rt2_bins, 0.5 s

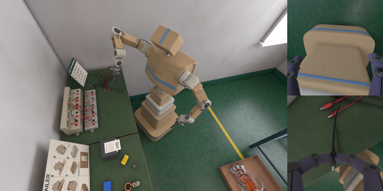R 387 -261 946, 16 -8 -98, -88 -46 -11, 4, tips 0 -14 130, 0 7 131. L 26 315 502, -13 -23 -96, 99 7 -15, 126, tips 0 75 146, 0 -74 147. Base. Camera 752 591 1890, -39 -46 -80, -78 62 2

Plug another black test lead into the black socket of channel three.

0 152 122 218 99 99 143 255 128 128 128 128 127 127 128 128 128 128 128 128 0 128 128 128 128 128 128 128 128 128
